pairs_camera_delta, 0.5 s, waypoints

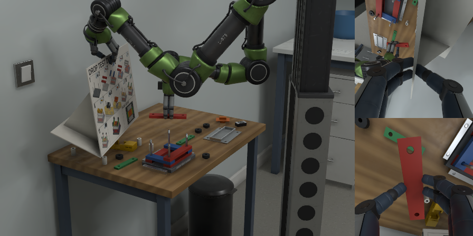R -35 -17 2205, -3 95 32, -3 32 -95, 24, tips 0 -20 144, 12 20 146, -12 20 146. L -239 -208 1918, 25 63 73, -96 4 28, 0, tips 0 7 144, 12 -7 146, -12 -6 146. Base. Camera 848, 0 -94 -34

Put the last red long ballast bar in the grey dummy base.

R: position x=-13 y=+2 z=-59 rotation rx=+0.6 ry=-34.0 rz=-13.6 grip=-15 thumb thumb_x=+0 thumb_y=+26 thumb_z=-11 index index_x=+0 index_y=-25 index_z=-11 middle middle_x=+0 middle_y=-25 middle_z=-11 | L: position x=+0 y=-1 z=+0 rotation rx=+0.0 ry=+0.0 rz=+0.1 thumb thumb_x=+0 thumb_y=-25 thumb_z=-14 index index_x=+0 index_y=+22 index_z=-12 middle middle_x=+0 middle_y=+23 middle_z=-13 | base forward=+0 left=+0 turn_left=+0.0
